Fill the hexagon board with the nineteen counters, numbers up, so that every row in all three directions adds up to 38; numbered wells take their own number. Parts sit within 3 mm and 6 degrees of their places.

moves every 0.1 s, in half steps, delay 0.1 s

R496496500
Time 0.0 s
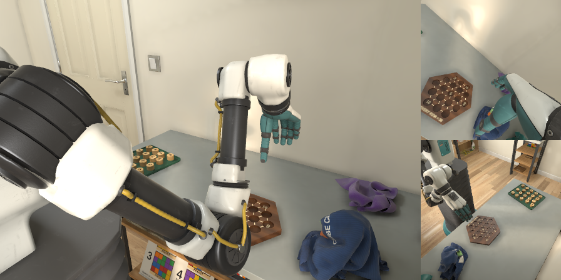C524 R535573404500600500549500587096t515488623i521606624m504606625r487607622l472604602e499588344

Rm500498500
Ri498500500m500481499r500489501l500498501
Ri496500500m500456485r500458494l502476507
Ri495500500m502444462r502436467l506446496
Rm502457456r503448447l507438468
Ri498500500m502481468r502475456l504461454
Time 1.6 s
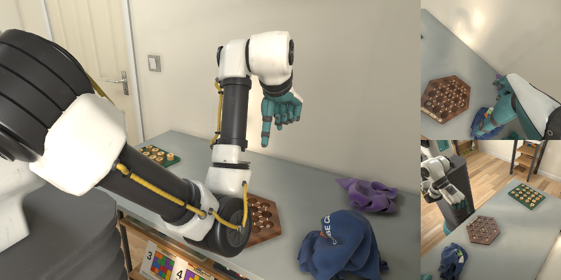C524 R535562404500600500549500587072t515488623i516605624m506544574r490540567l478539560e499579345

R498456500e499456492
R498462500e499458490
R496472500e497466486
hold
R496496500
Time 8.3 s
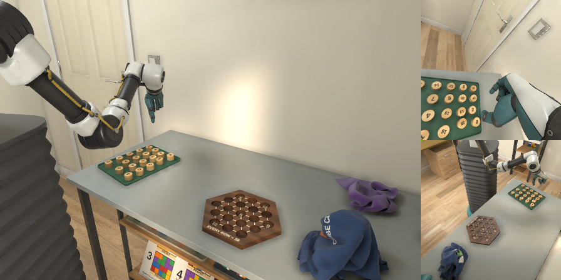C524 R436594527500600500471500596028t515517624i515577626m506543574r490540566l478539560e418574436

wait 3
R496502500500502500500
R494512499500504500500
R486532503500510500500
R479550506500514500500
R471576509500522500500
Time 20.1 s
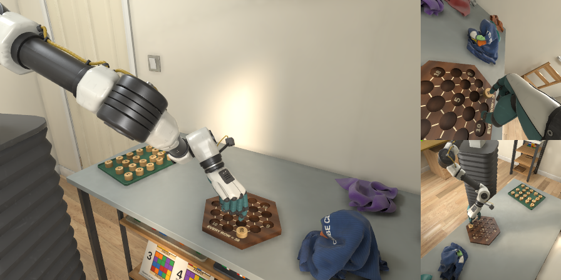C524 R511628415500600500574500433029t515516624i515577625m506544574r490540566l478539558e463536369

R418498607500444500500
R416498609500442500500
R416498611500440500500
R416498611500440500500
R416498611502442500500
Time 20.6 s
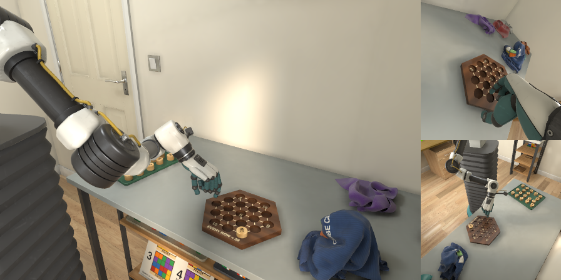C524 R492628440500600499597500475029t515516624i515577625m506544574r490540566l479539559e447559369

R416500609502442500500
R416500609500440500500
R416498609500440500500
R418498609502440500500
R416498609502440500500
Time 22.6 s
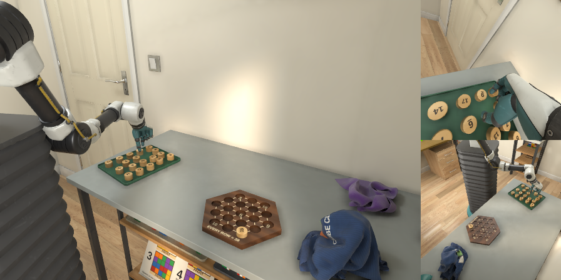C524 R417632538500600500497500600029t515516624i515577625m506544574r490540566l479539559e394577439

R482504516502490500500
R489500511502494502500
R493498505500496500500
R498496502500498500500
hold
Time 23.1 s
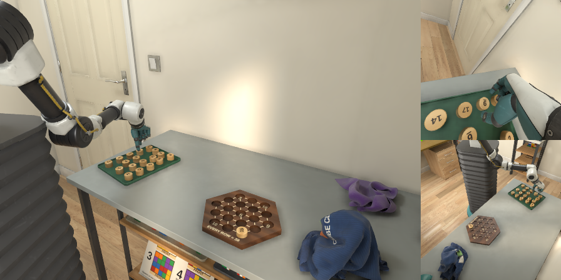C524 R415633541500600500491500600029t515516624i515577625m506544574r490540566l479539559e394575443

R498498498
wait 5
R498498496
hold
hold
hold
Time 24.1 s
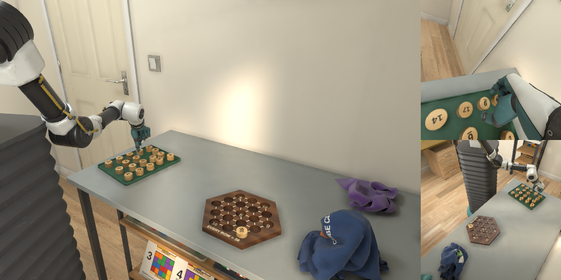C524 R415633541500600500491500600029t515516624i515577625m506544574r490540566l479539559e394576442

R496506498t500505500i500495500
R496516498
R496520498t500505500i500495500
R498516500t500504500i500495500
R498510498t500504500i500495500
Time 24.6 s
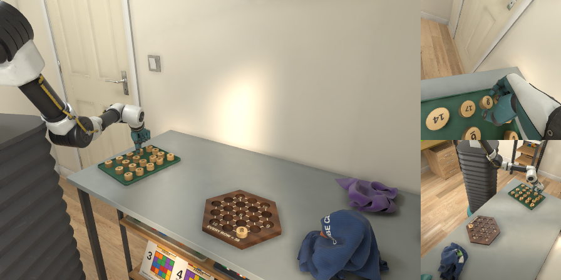C524 R414637541500600500491500600022t515521624i515572625m507544574r490540566l479539559e394575442

Rt500504500i500495500
R498500498500502500500t500504500i500495500
Rt500499500i500499500
R496498500500502500500t500504499i500495499m500500499r500500499
Rt501509498i501490497m500500497r500500497l500500498
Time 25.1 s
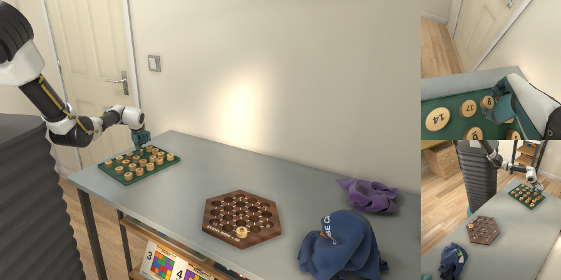C524 R414638541500600500492500600017t515523625i515568626m507544574r490540566l479539559e394575443

Rt501514497i501487497
Ri502488497m500500497r500500497l501500497
Rt501514497i502488497m500500497r500500497
R498490498m500500497l501501498
R498480498t501513497m500500497r500500497l500500498
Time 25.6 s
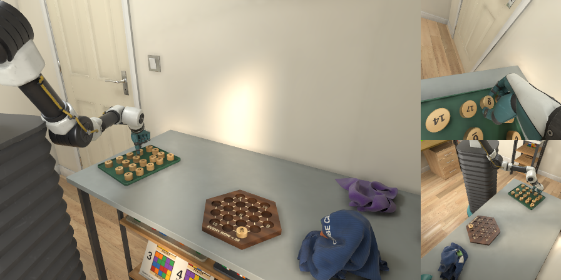C524 R414638541500600500492500600015t515525624i515567625m507544570r490540562l479539556e394575443

R500468496500502500500m500500497l500500498
R505456492500504500500
R516454479500508500500m500500497r500501497l500501498
R533458465500514498500
R551470444500524500500
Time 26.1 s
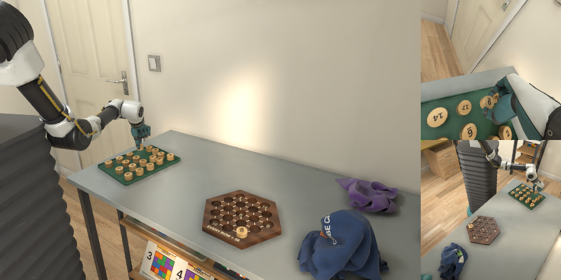C524 R416630538500600500496500600015t515525624i515567625m507544565r490541559l479540553e393577440

R569480428500532500500m500501498r500501498l500501498
R582488413500538500500
R591494406500542500500
R593496402498544500500r499501499
R596498398498544500500
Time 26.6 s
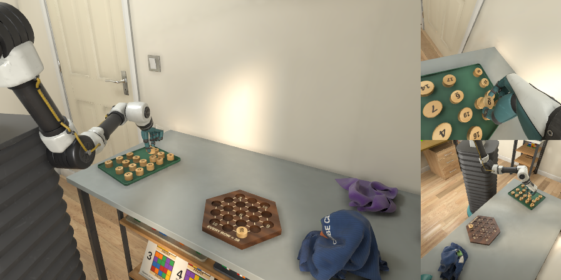C524 R435627520500600501525500597016t515525624i515567625m507545563r490542556l478541551e401584424

R596498398500544500500
R598498398500546500500
R597496400500546498500
R597496400498546498500
R595498400498544500500
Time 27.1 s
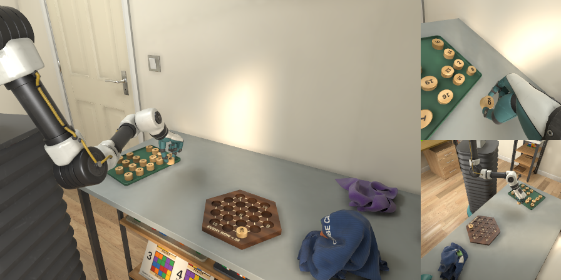C524 R459627495500600501559500581016t515525624i515567625m507545563r490542556l478541551e416584402

R595498400500544500500
R597498400500546500500
R597496400500546500500
R595496402498546500500
R595496400498546500500
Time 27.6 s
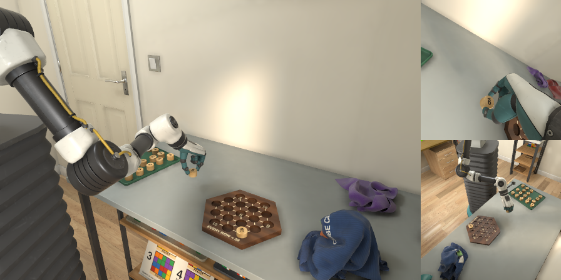C524 R486627468499600500587500550016t515525624i515567625m507545563r490542556l478541551e440569379

R595498400498546500500
R597498400500544498500
R597496402500544498500
R597496402500546500500
R595496402498546500500
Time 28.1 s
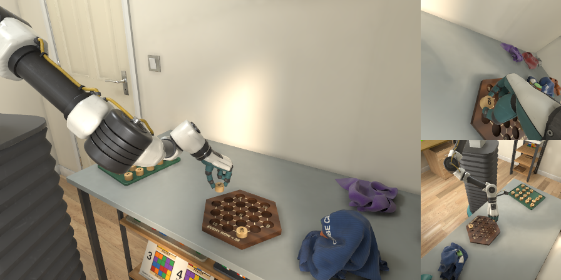C524 R507627447500600501598500519016t515525624i515567625m507545563r490542556l478541551e454552371

R597498400498546500500
R593500404498544500500
R584502411500540500500
R571502424500534498500
R558502439498528498500
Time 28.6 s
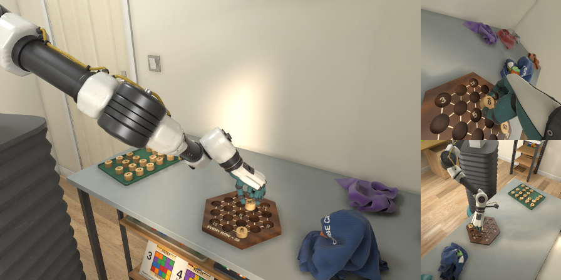C524 R532628422499600501598501480016t515525624i515567625m507545563r490542556l478541551e462540371

R542502454498522500500
R529500467498516500500
R520500478500510498500
R511500485500506498500
R505502492
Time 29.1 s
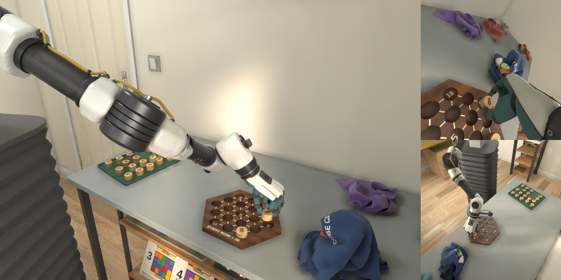C524 R540630414500600500595500468016t515525624i515567625m507545563r490542556l478541551e461543373

R502506496498502500500
R500512498
R498514500
R496510502500500498500
R496504502
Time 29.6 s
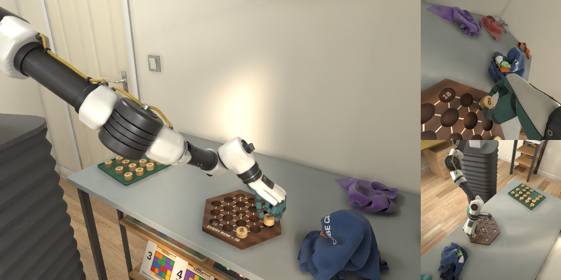C524 R540633413500600500594500467016t515525624i515567625m507545563r490542556l478541551e459548375

hold
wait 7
R496496502
R496494504
hold
R498494502
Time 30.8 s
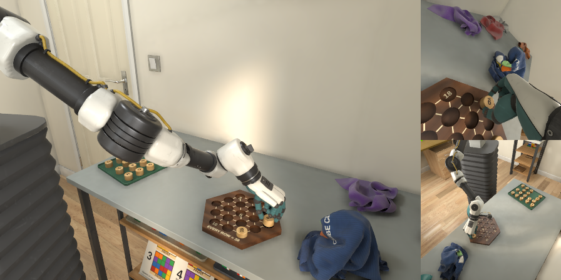C524 R540634414500600500594500467016t515525624i515567625m507545563r490542556l478541551e458549376

hold
hold
R498498502
R498500502
R498504502t502513497r500501500
R498504502
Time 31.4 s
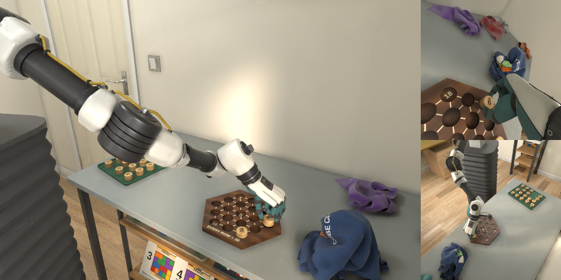C524 R540634414500600500594500467016t515525624i515567625m507545563r490542556l478541551e458550376

R498506502
R496506502
R496504502
R498500502
R498498500
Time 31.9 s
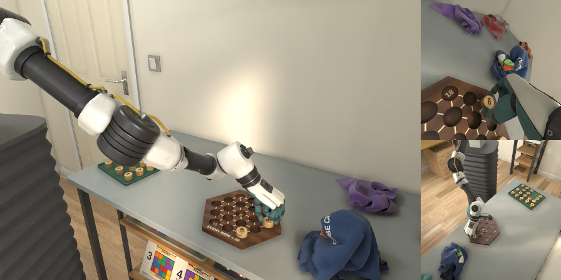C524 R540636414500600500594500467016t515525624i515567625m507545563r490543556l478541551e456553378

hold
hold
hold
R498496500500498500500t501507499i501494499
R498494500t499500500i500499500
R498492500500498500500t500498500i500502500
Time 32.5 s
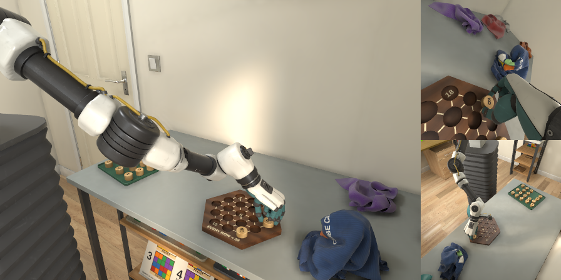C524 R540637414500600500595500468016t516525624i516567626m507545563r490543556l478541551e456553378

R496490502t500496500i500504500
R498484502t500492500i500509500m500499503r500499502l500499501
R498476502i500509500m500500506r500500504l501497503
R498470500t500496500i500506500m500500506r500499505l501498505
R496468500m500500506r500499503
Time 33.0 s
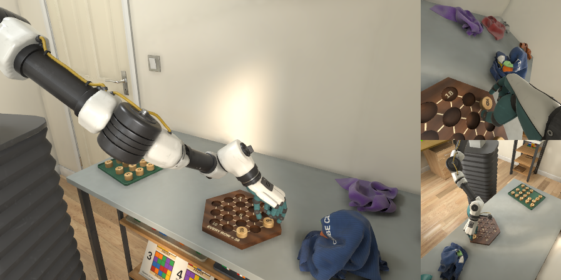C524 R540633414500600500595500468029t515516625i515577626m507544568r490542560l479539554e458549376

R493468505500498500500m499499505r500497504
R489472513500494500500m499499504r500498503l500501503
R477480528500484500500r500498503l500500504
R464488543500474500500r500500502l500500503
R448492562500462500500m500500501r500500502
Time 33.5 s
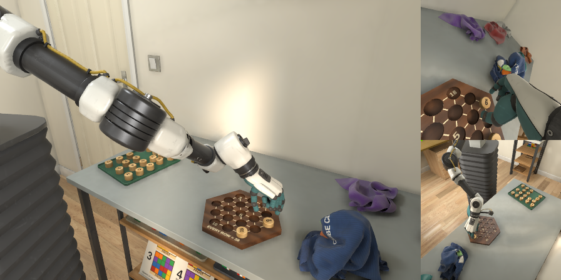C524 R537629419500600500597500477029t515517624i515577626m506543573r490539565l478539559e461541372

R435494578500452500500
R424494589500444502500
R419496597500440502500i500499500
R417496595500438500500
R417498597500438500500
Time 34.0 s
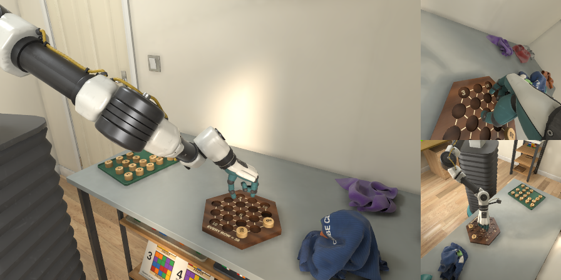C524 R519628440500600500597500523029t515517624i515577626m506543574r490540566l478539559e460543370

R417496593500438500500
R415496593502440500500
R413496590502440500500
R412498588500440500500
R410498586500438500500
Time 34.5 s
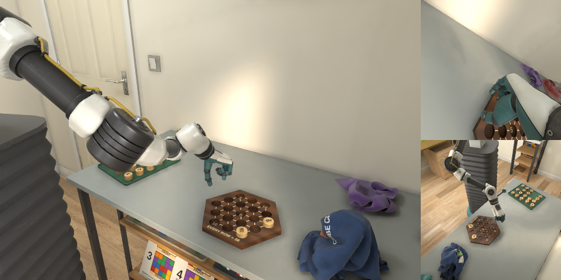C524 R501628459500600500577500564028t515517624i516577626m506543574r490540566l478539559e454552372

R408498582500438500500
R404496582500436500500
R403496577500438500500
R403498575500438502500
R401498573500438502500
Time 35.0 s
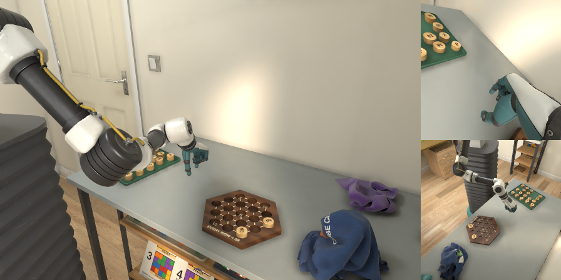C524 R479628479500600500536500593028t515517624i516577626m506543574r490540566l478539559e445565380

R397496571500438500500
R395496567500438500500
R394496565500436500500
R394498563500438500500
R390498560500438500500
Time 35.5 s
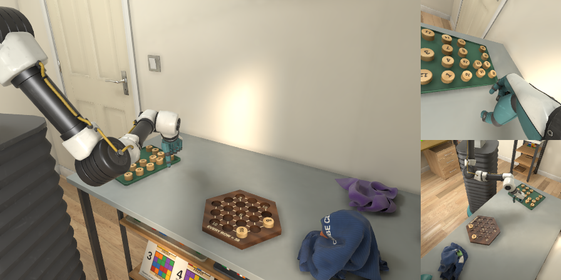C524 R454628495500600500484500599028t515517624i516577626m506543574r490540566l478539559e434576395

R388498558500438500500
R389498554500438500500
R387498554500438500500
R385502552500438500500
R387506550500440500500
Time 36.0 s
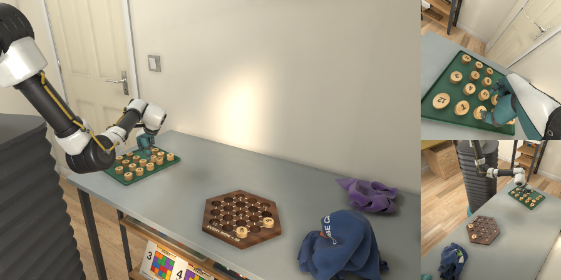C524 R424629510500600500433500575028t515517624i516577626m506543574r490540566l478539559e414582421

R394510544500444502500
R404510539500450500500
R419510533500458500500
R434508524500466500500
R452506518500476500500
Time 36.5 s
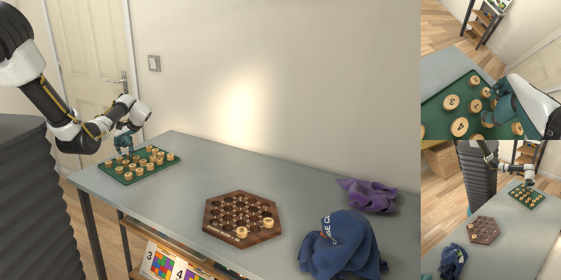C524 R404632519500600500411500545028t515517624i516577626m506543574r490540566l478539559e401578436

R465504513502482500500
R477502508502490500500
R486502503500494500500
R492500501
R494498499500498500500
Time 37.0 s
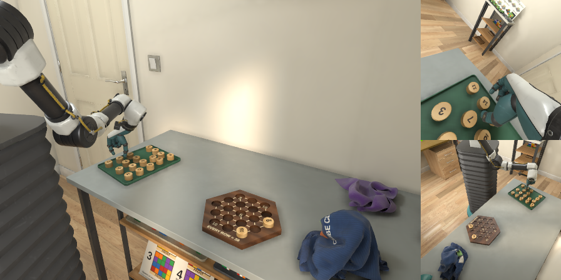C524 R397633522500600500406500534028t515517624i516577626m506543574r490540566l478539559e397575442

hold
hold
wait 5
R500498498
hold
hold
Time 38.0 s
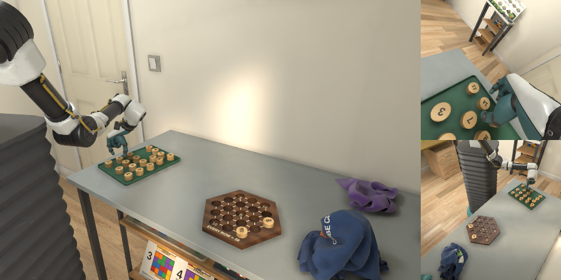C524 R397633522500600500406500534028t515517624i516577626m506543574r490540566l478539559e397575443

hold
R498508498t500505500i500494500
R498518498
R498520498t500505500
R498516498t500504500i500494500
Rt500504500i500494500
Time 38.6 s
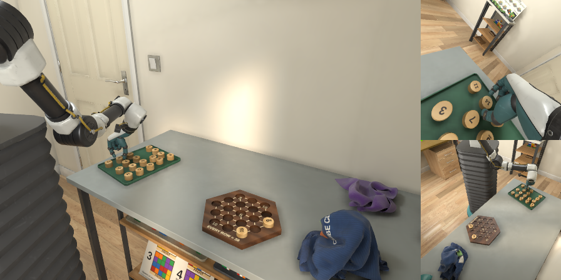C524 R397637521500600500406500534021t515521624i516571626m506543574r490540566l478539559e397575443

R498504500t500504500i500494500
Rt500505500
R498498498500502500500t500504499i500495498
Rt500508498i500491497m500500497r500501498l501500498
Rt500511497i501487496r500500497
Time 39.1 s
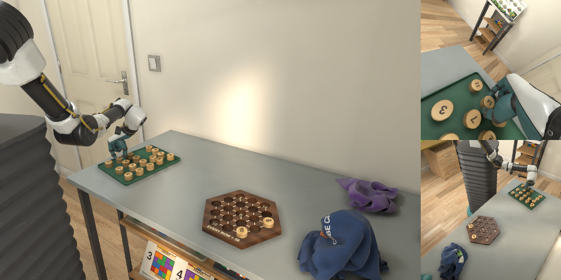C524 R397638522500600500406500534016t515524625i516567626m506543574r490540566l478539559e397575443

Rt501512497m500500497l501500497
Rt501513497m500500497r500500497
Ri502488497m500500497r500500497l501500498
R498492500m500500497l501500498
R498482500i502487497m500500497r500500497l500500498
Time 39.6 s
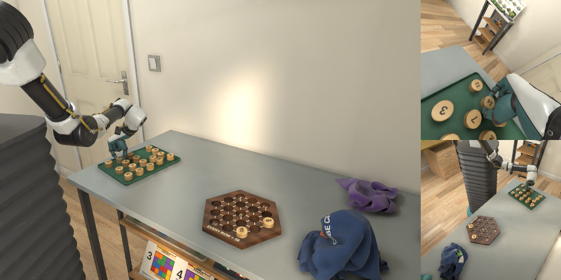C524 R397638521500600500406500535015t515525624i515566625m506543569r490540561l479539556e397575443

R500468498500502498500m500500497l500500498
R505456494500506500500m500500497r500501497l500500498
R517454490500512500500
R534460483500520500500t501513497m500501497l500501498
R553470473500532500500
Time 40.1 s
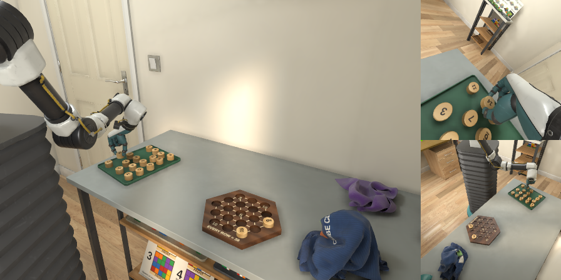C524 R399631521500600500408500538015t515524624i515566625m506543565r490540558l479540553e398577440

R572480462500542500500r500501499
R587488454500552500500
R597494451500556500500m500501500r500501499l500501499
R599496449500560500500
R599498447500560500500
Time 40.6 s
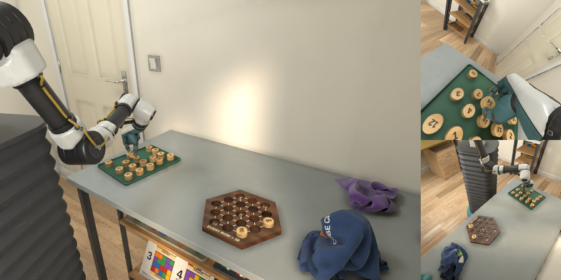C524 R417627512500600500427500568016t515525624i515566625m506545563r490541557l478541551e409582424

R597498447500560500500r499502499
R597498445500562500500
R596496442500562500500
R596498440500562498500
R594498440500560498500
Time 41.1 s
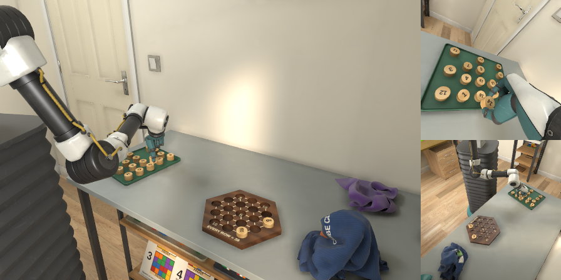C524 R443627498499600500475500597016t515525624i515566626m506545563r490543556l478541551e428580398

R592498438500560500500
R590496438500560500500
R588498434500562500500
R584498433500562498500
R585498429500562498500
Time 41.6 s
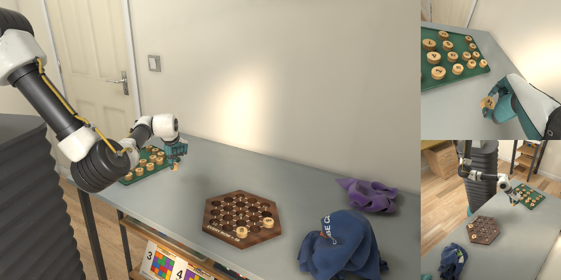C524 R466627482499600500525500597016t515525624i515566626m506545563r490543556l478541551e440570380

R583498427500562500500
R583498425498562500500
R579498425498562500500
R577498423500562498500
R576498421500562498500
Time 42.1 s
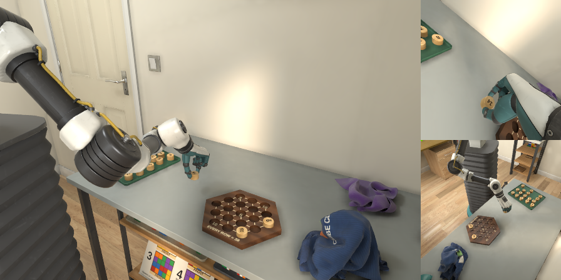C524 R486627465500600500569500572016t515525624i515566626m506545563r490543556l478541551e450557370

R574498416500562500500
R574496416500562500500
R570496416500562500500
R570498412498562500500
R568498412498562500500
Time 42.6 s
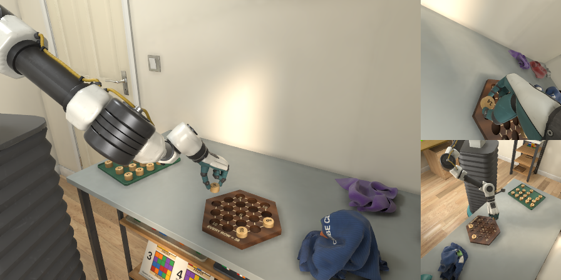C524 R503627446500600501594500534016t515525624i515566626m506545563r490543556l478541551e457544367

R567498410498562500500
R565500410500560500500
R562500411500558500500
R558500417498554500500
R547500430498546500500
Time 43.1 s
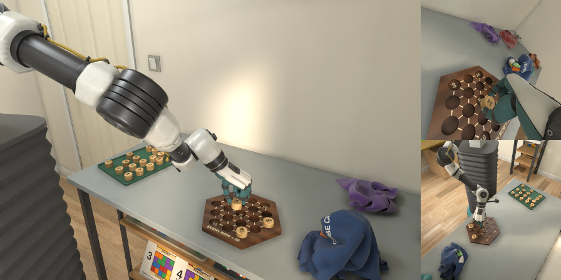C524 R519628424500600501599501484016t515525624i515566626m506545563r490543556l478541551e463533368

R538502441498538500500
R526500456500530500500
R519498468500522498500
R512498479498514498500
R507498487498508500500
